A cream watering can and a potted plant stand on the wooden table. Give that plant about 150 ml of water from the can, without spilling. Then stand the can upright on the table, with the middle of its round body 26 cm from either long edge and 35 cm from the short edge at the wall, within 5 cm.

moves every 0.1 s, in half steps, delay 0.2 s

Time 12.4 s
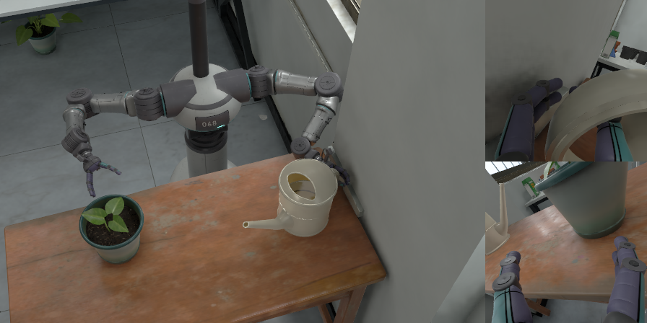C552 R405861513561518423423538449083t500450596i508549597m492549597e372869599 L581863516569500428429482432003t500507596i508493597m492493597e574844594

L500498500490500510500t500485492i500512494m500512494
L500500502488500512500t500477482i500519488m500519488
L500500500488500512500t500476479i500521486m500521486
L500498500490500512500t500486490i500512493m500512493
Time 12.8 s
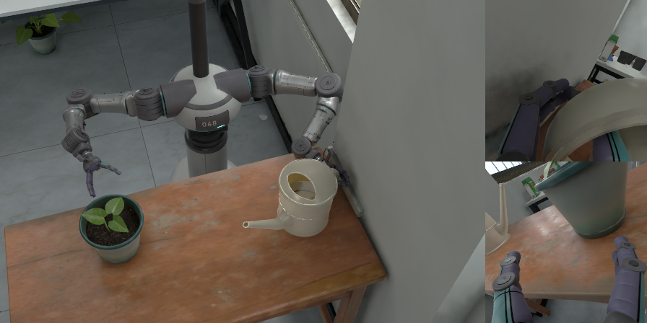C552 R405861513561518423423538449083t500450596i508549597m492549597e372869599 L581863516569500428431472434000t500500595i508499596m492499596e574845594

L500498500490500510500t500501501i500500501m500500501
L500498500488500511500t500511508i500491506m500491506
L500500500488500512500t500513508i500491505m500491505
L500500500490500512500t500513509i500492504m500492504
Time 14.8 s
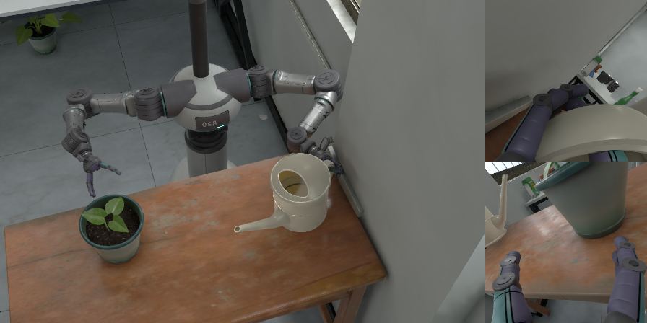C552 R406862513561518423423538449083t500450596i508549597m492549597e372869599 L575848514569499428440442444000t500489589i508513589m492505592e572841593

hold
hold
L500494502
hold
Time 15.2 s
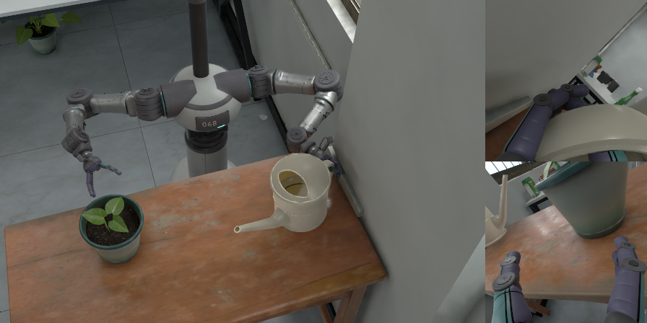C552 R406862513561518423423538449083t500450596i508549597m492549597e372869599 L575848514569499428440442444000t500489589i508514589m492505592e572841593

hold
L489490498496502509500
L478486492496506509500
L464482485496512509500e493500487
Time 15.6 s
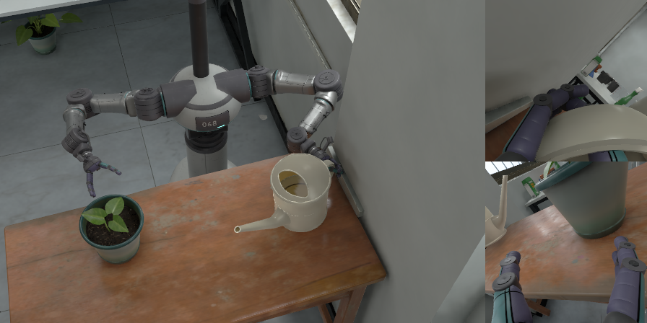C552 R406861513561518423423538449083t500450596i508549597m492549597e372869599 L575848513569499427440443444000t500489589i508514589m492505592e572840593

L457480480494516513500e493498487
L448478475494518511500
L441474471496520509500
L437472468498522509500
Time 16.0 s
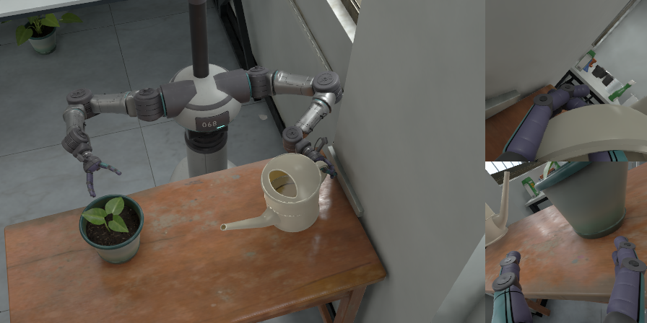C552 R406861513561518423423538449083t500450596i508549597m492549597e372869599 L566845509561499420434444450000t500489589i508514588m492505592e570839589

L435470468497524507500
L435468468497522507500
L435468468499522506500
L435462468500522502500
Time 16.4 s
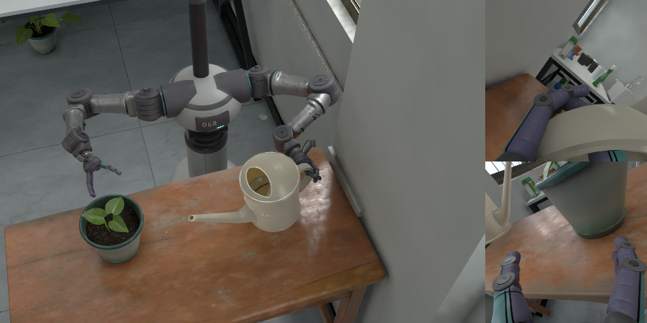C552 R406862513561518423423538449083t500450596i508549597m492549597e372869599 L552840501547499412425447461000t500489589i508514588m492505592e565835583

L437458469502520500500
L439454471504516497500
L444452472504514497500
L446454476504514497500
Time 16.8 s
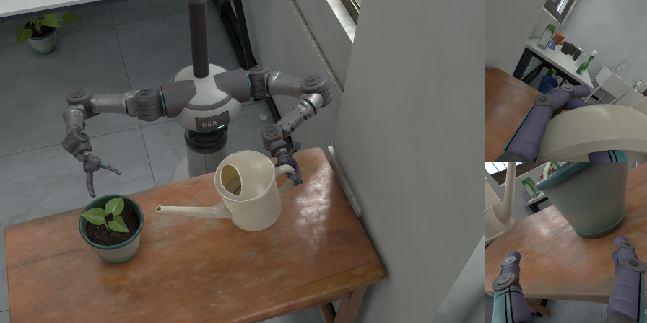C552 R405862513561518423423538449083t500450596i508549597m492549597e372869599 L540834495535498406417454470000t500489588i508514588m492505592e558830578

L451454477504514497500
L458460482504512499500
L466466484504508501500
L475476489503506504500
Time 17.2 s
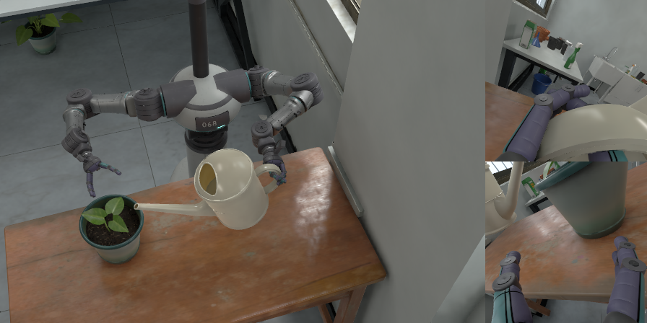C552 R405862513561518423423539449083t500450596i508549597m492549597e372869599 L528825489525499403410464477000t500489589i508514588m492505592e551825575

L482482493501506506500
L491486498
hold
hold
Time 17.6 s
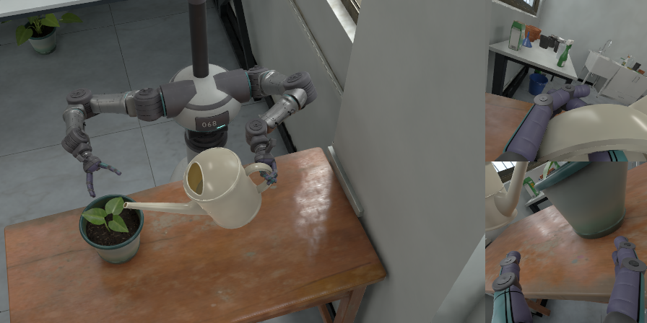C552 R405862513561518423423539449083t500450596i508549597m492549597e372869599 L523821487521499402407469480000t500489588i508514588m492505592e547824573

L503496504
hold
hold
hold
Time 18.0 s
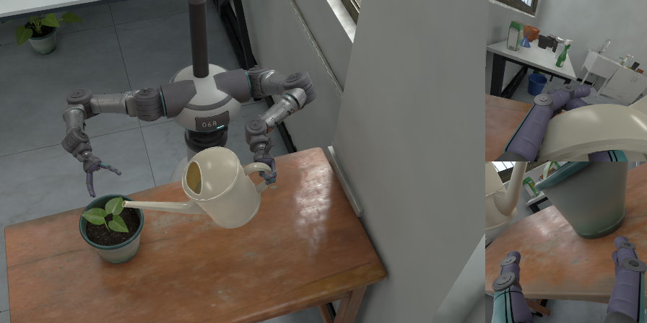C552 R405862513561518423423539449083t500450596i508549597m492549597e372869599 L523821487521499402407469480000t500489588i508514588m492505592e547824573

hold
hold
hold
hold
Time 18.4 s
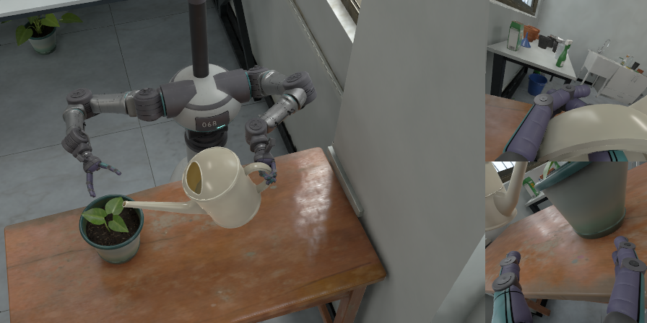C552 R405862513561518423423539449083t500450596i508549597m492549597e372869599 L523821487521499402407469480000t500489588i508514588m492505592e547824573

hold
hold
hold
hold
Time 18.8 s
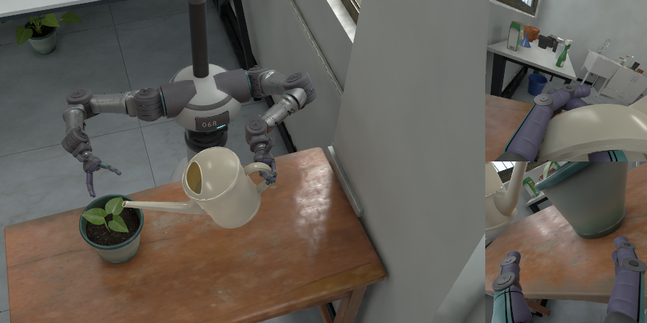C552 R405862513561518423423539449083t500450596i508549597m492549597e372869599 L523821487521499402407469480000t500489588i508515588m492505592e547824573

hold
hold
hold
hold
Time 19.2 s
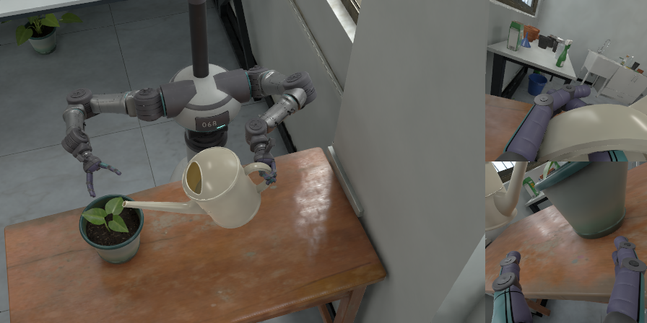C552 R405862513561518423423539449083t500450596i508549597m492549597e372869599 L523821487521499402407469480000t500488588i508515588m492505592e547824573

hold
hold
hold
hold
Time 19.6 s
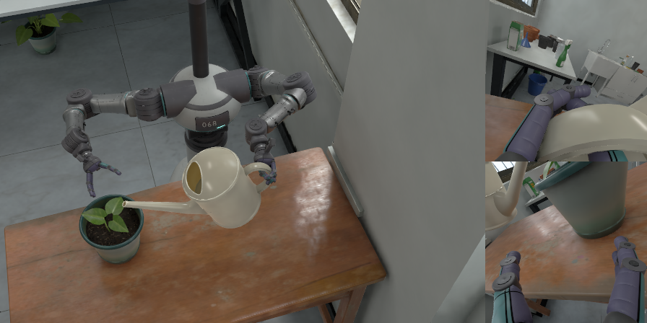C552 R405862513561518423423539449083t500450596i508549597m492549597e372869599 L523821487521499402407469480000t500489588i508515588m492505592e547824573

hold
hold
hold
hold
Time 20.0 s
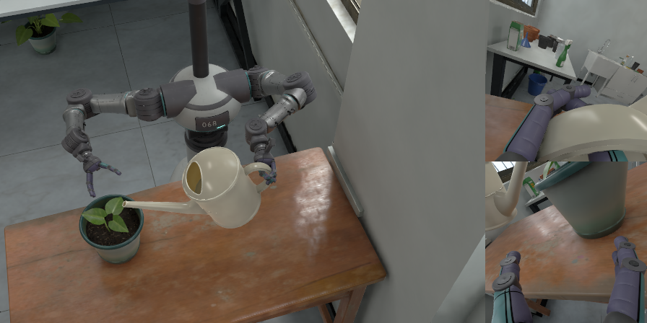C552 R405862513561518423423539449083t500450596i508549597m492549597e372869599 L523821487521499402407469480000t500488588i508515588m492505592e547824573

L498490502502500508500
L498484502503500506500
L498482502503500504500
L498482502501500504500
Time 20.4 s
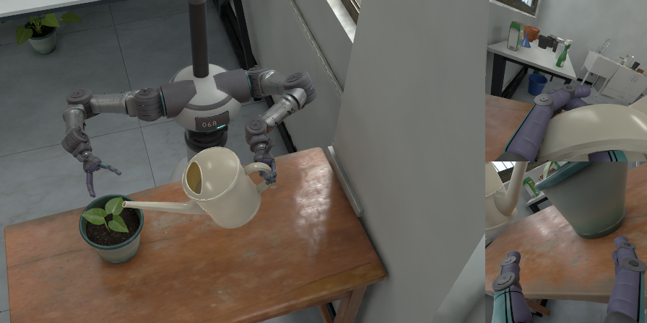C552 R405862513561518423423539449083t500450596i508549597m492549597e372869599 L523820487521499402406472480000t500489588i508515588m492505592e547823574

L496482503501500506500
L496482503503500506500
L496480501503500506500
L496476501
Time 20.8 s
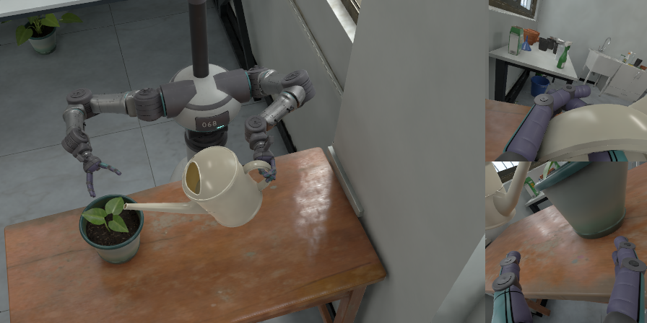C552 R405862513561518423423539449083t500450596i508549597m492549597e372869599 L522818487521499402405476480000t500488588i508515588m492505592e546822574

L496472501503500507500
L494472503
L494474503503500506500
L496474501503500506500
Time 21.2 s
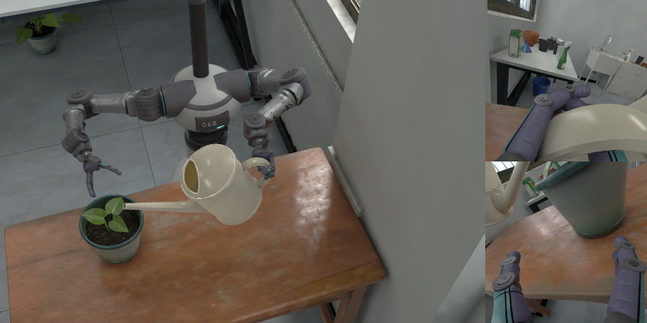C552 R405862513561518423423539449083t500450596i508549597m492549597e372869599 L522814486521500402404479479000t500489588i508515588m492505592e543820574

L498482500
L498490502
hold
hold
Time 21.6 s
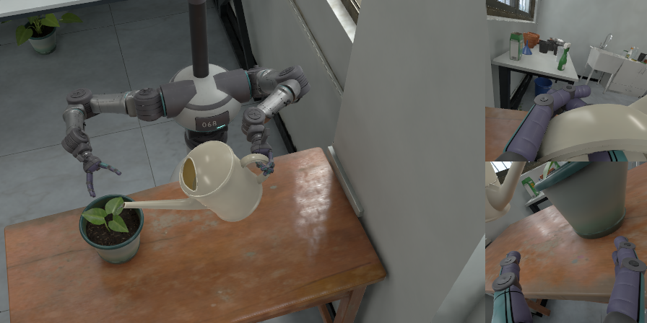C552 R405862513561518423423539449083t500450596i508549597m492549597e372869599 L521811486521501402404481479000t500488588i508515588m492505592e542819574

hold
hold
hold
hold
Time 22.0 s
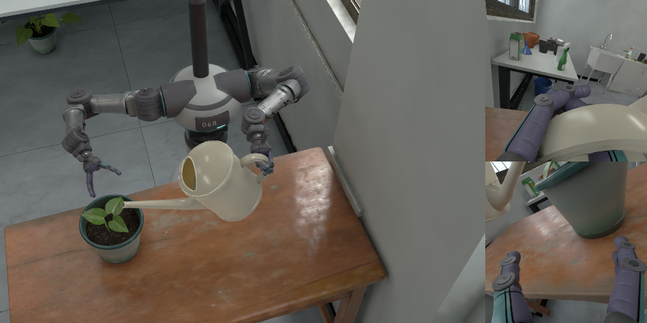C552 R405862513561518423423539449083t500450596i508549597m492549597e372869599 L521811486521501402404481479000t500489588i508515588m492505592e542819574

hold
hold
hold
hold
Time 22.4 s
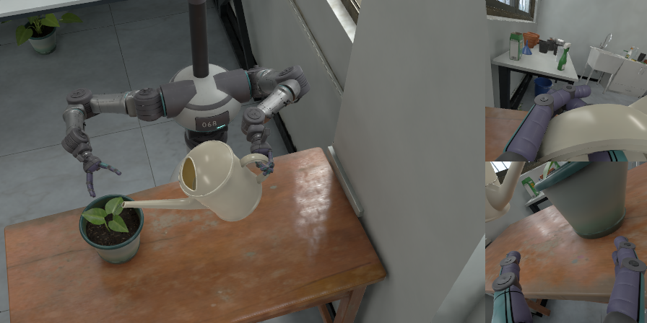C552 R405862513561518423423539449083t500450596i508549597m492549597e372869599 L521811486521501402404481479000t500489588i508515588m492505592e542819574

hold
hold
hold
hold
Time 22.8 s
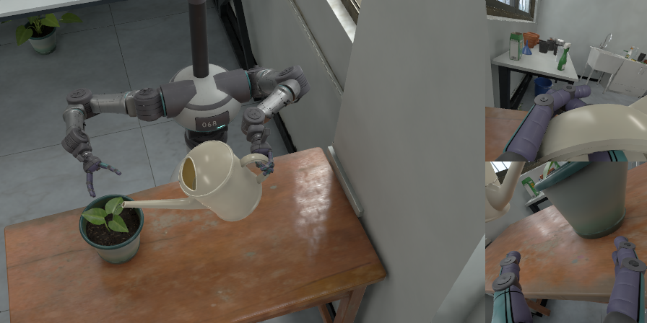C552 R405862513561518423423539449083t500450596i508549597m492549597e372869599 L521811486521501402404481479000t500488588i508515588m492505592e542819574

hold
hold
hold
hold
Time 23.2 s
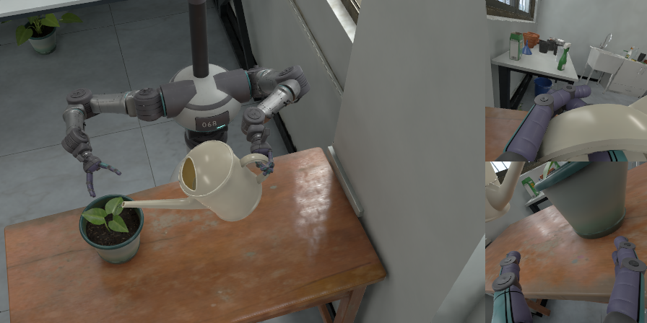C552 R405862513561518423423539449083t500450596i508549597m492549597e372869599 L521811486521501402404481479000t500489588i508515588m492505592e542819574

L498488502502500510500
L496482501502500508500
L494478501503500506500
L496480501503500506500
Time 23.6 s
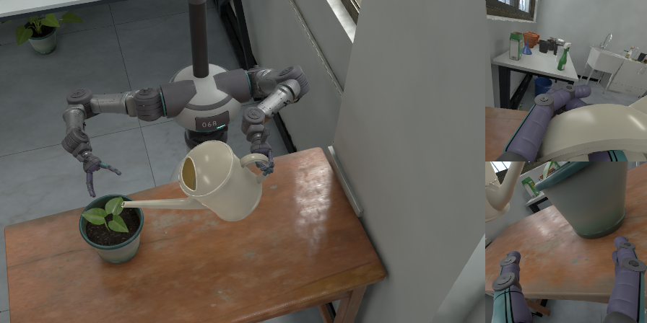C552 R405862513561518423423539449083t500450596i508549597m492549597e372869599 L520809486521501402404482479000t500488588i508515588m492505592e541818574

L498484502501500506500
hold
hold
hold
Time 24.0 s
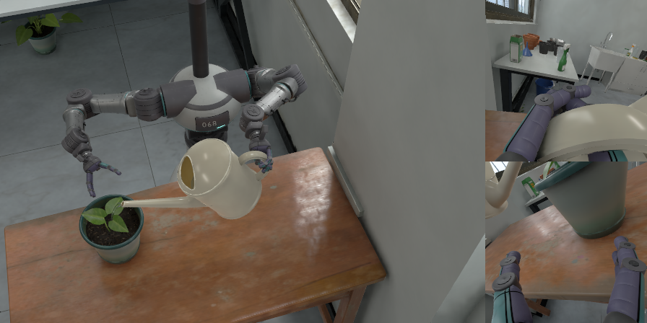C552 R405862513561518423423539449083t500450596i508549597m492549597e372869599 L520807486521501402403485479000t500488588i508515588m492505592e539817574

hold
hold
hold
hold
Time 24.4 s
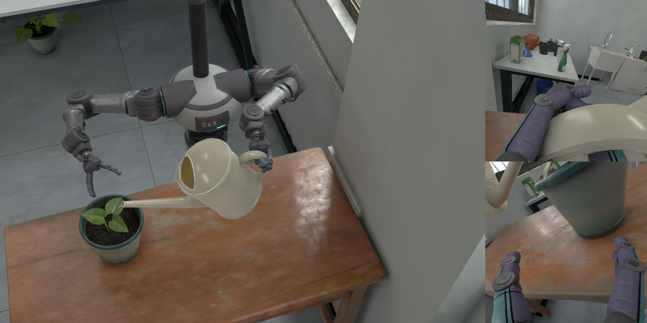C552 R405862513561518423423539449083t500450596i508549597m492549597e372869599 L520807486521501402403485479000t500488588i508515588m492505592e539817574

hold
hold
hold
hold
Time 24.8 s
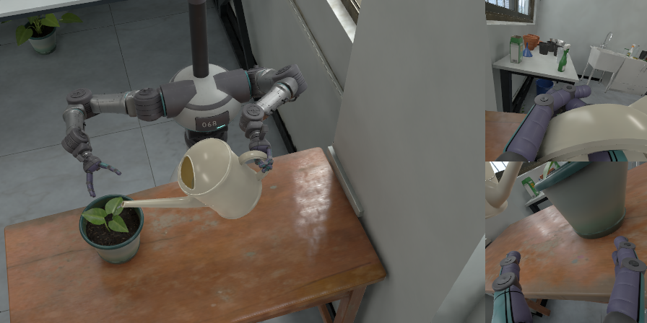C552 R405862513561518423423539449083t500450596i508549597m492549597e372869599 L520807486521501402403485479000t500488588i508515588m492505592e539817574

hold
hold
hold
hold
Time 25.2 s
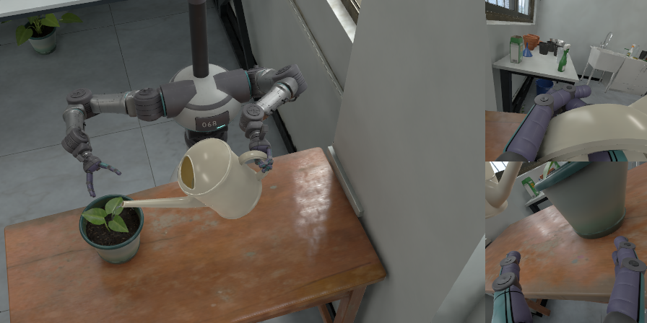C552 R405862513561518423423539449083t500450596i508549597m492549597e372869599 L520807486521501402403485479000t500488588i508515588m492505592e539817574

hold
hold
hold
hold
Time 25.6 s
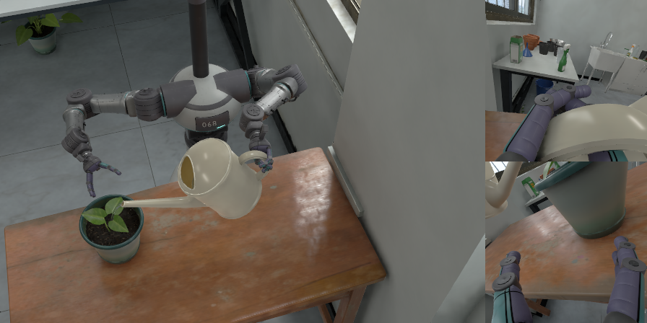C552 R405862513561518423423539449083t500450596i508549597m492549597e372869599 L520807486521501402403485479000t500488588i508515588m492505592e539817574

hold
hold
hold
hold
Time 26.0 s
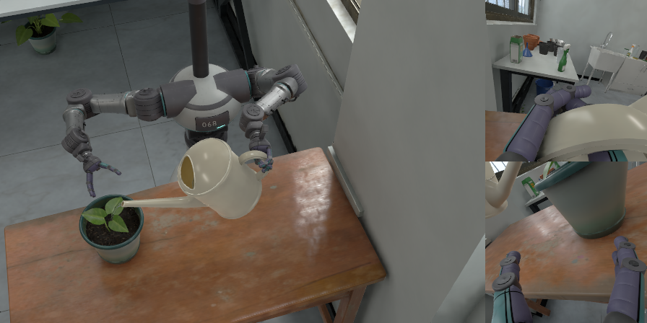C552 R405862513561518423423539449083t500450596i508549597m492549597e372869599 L520807486521501402403485479000t500488588i508515588m492505592e539817574

hold
hold
hold
hold
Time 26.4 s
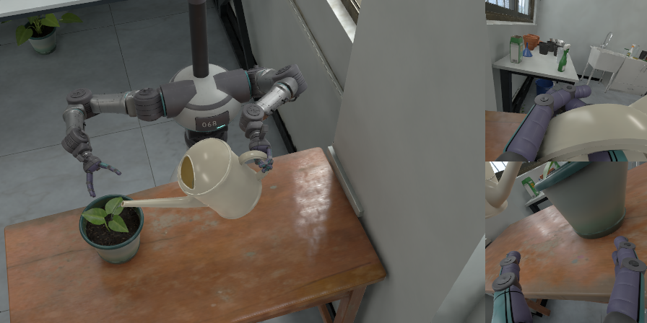C552 R405862513561518423423539449083t500450596i508549597m492549597e372869599 L520807486521501402403485479000t500488588i508515588m492505592e539817574

hold
hold
hold
hold
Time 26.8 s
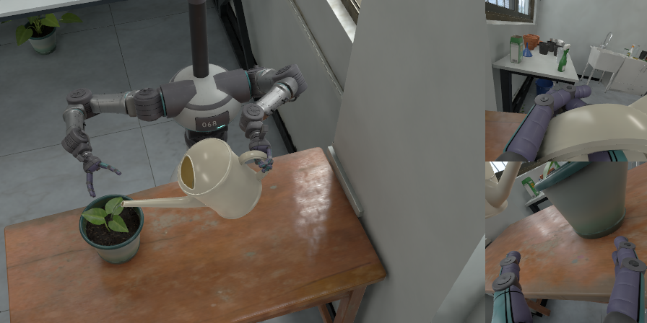C552 R405862513561518423423539449083t500450596i508549597m492549597e372869599 L520807486521501402403485479000t500488588i508515588m492505592e539817574

hold
hold
hold
hold
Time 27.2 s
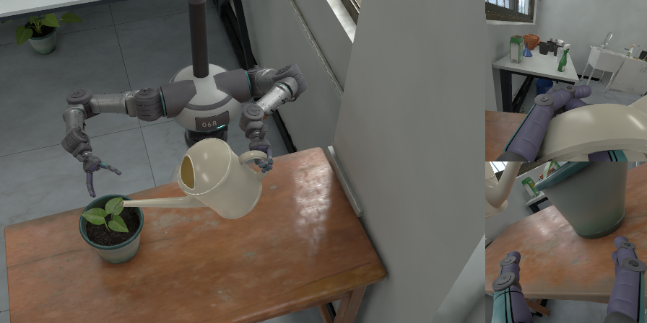C552 R405862513561518423423539449083t500450596i508549597m492549597e372869599 L520807486521501402403485479000t500488588i508515588m492505592e539817574

L501498504
L503510504501500514500
L507520505500500518500
L509526504498500519500
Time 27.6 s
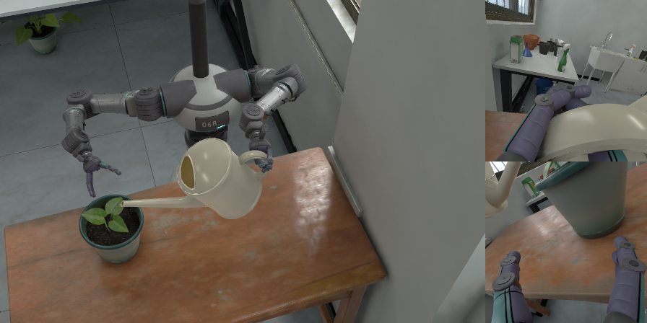C552 R405862513561518423423539449083t500450596i508549597m492549597e372869599 L520808486521501402404483479000t500488588i508515588m492505592e540818574

L509528504498498519500
L507530503500500518500
L507526503500500518500
L505516503499500516500
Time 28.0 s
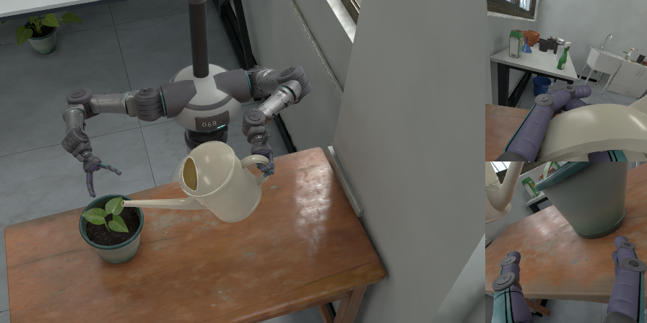C552 R405862513561518423423539449083t500450596i508549597m492549597e372869599 L522815486521501402405476479000t500488588i508515588m492505592e544820574

hold
hold
hold
L504504501501500514500
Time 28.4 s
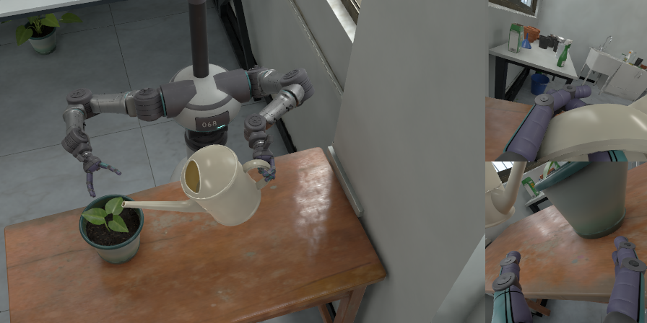C552 R405862513561518423423539449083t500450596i508549597m492549597e372869599 L522818487521501402406473479000t500488588i508515588m492505592e545821574

L510516498500500518500e515518495
L516526497497502525500
L520534496496502529500
L523542493496502531500
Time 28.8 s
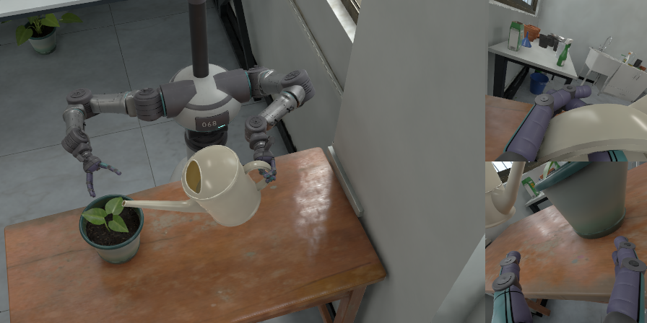C552 R405862513561518423423539449083t500450596i508549597m492549597e372869599 L524821486521501402407469480000t500488588i508515588m492505592e548824573

L527552491494504534500
L532564486495504536500
L539574482496504533500
L541578480498506531500
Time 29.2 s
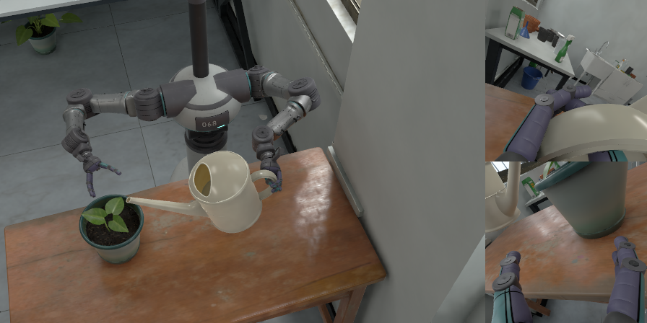C552 R405862513561518423423539449083t500450596i508549597m492549597e372869599 L530834483518500402414451484000t500488588i508515588m492505592e554833572

L539576480498506529500
L530568486497506527500
L521560492498504523500
L511548496500502518500
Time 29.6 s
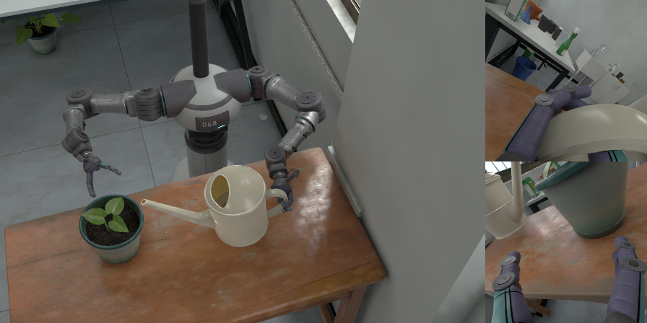C552 R405862513561518423423539449083t500450596i508549597m492549597e372869599 L537849479514500401420441489000t500488588i508515588m492505592e558845571

L506536499501500516500
L504524501
L502516502501500514500
hold
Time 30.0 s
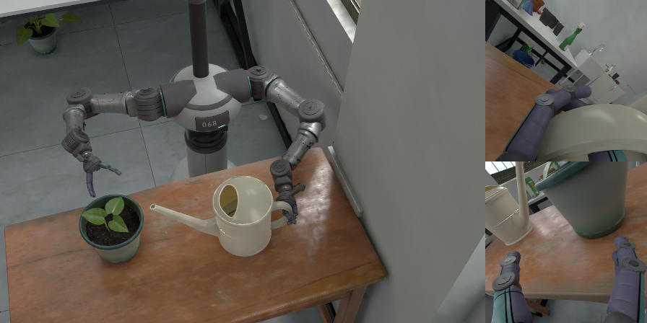C552 R405862513561518423423539449083t500450596i508549597m492549597e372869599 L540860478513500401423437490000t500488588i508515588m492505592e559852570

L498498502
hold
L498496502
L498500502500500498500t500488489i500505496
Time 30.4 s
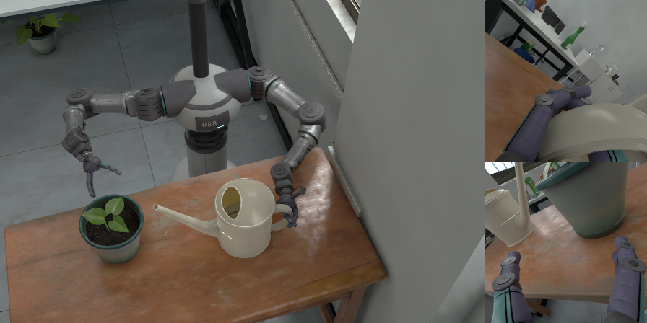C552 R405862513561518423423539449083t500450596i508549597m492549597e372869599 L540861479513500401424436490000t500488588i508515588m492505592e559852570

L500500502500500492500t500497497i500495502m500507496
L502500502502498491500t500514506i500476509m500486504
L502502502502498491500t500533509i500463509m500475505
L502504502504498487500t500534507i500467507m500469504
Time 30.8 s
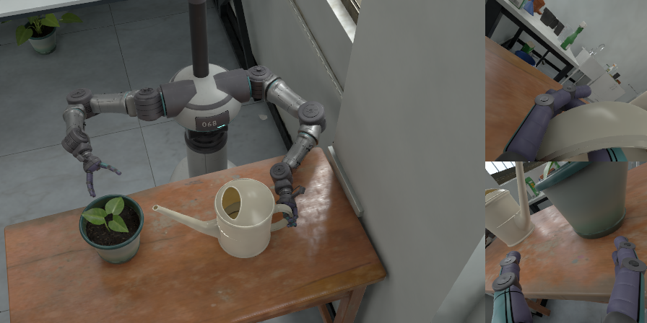C552 R405862513561518423423538449083t500450596i508549597m492549597e372869599 L540862479513499401420441489000t500490589i508511590m492505593e559852570

L502506502503498485500t500536504m500468502
L502504502503498483500t500520500i500485500m500482500
L502502500503498483500t500507500i500493500m500495500
L502500500503498483500
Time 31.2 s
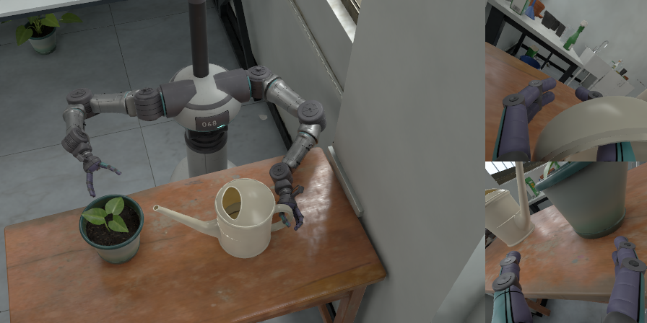C552 R405862513561518423423538449083t500450596i508549597m492549597e372869599 L540862479515500401415449488034t500523596i508481597m492476597e559851570

L500500500503500483500
L500502500505500483500
L500500500504500481500t500499500m500501500
L500500502502500481500
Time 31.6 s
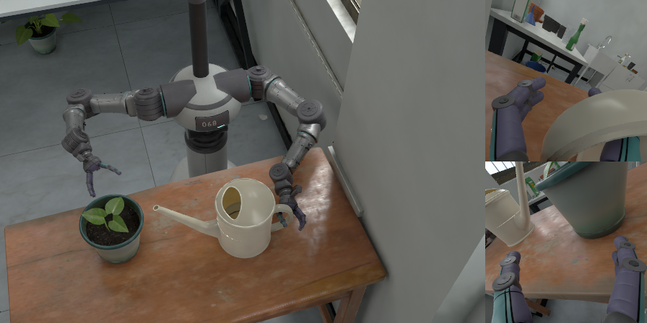C552 R405862513561518423423538449083t500450596i508549597m492549597e372869599 L541863479515500401409461486040t500527596i508476597m492474597e558849570

L500500502503500483500
L500500500503500483500
L500500500503500483500
L501500504501500485500
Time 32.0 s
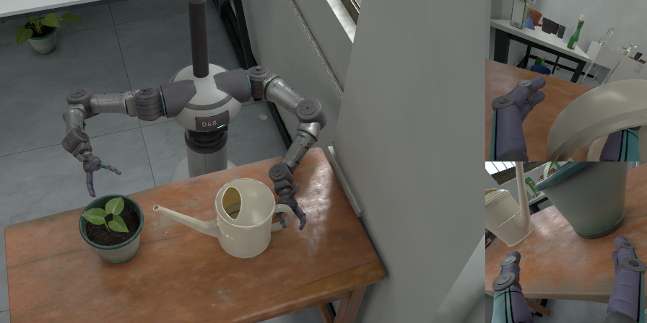C552 R405862513561518423423538449083t500450596i508549597m492549597e372869599 L541863479516500401404475485039t500526596i508476597m492475597e558848569

L498500519500500490500
L495500538
L491500559
L490498573502500502500e537494542
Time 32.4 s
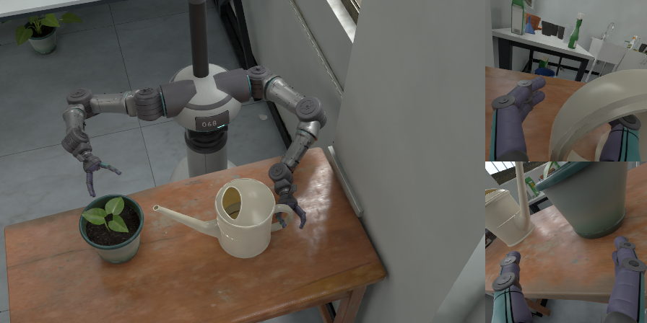C552 R405862513561518423423538449083t500450596i508549597m492549597e372869599 L540863483516500401403483485039t500526596i508476597m492475597e560847572

L489488578507500503500
L488476576513500502500
L491460557523500504500
L495446538534500506500
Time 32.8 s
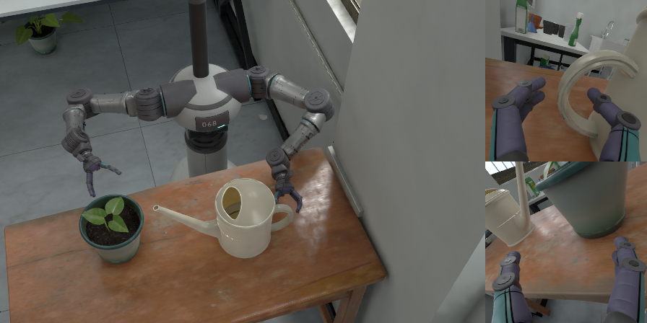C552 R405861513561518423423538449083t500450596i508549597m492549597e372870599 L538861497516503401403482484039t500526596i508476597m492475597e567843581

L496440529538500505500
L495440527538500505500
L495440527536500507500
L495442527536500507500
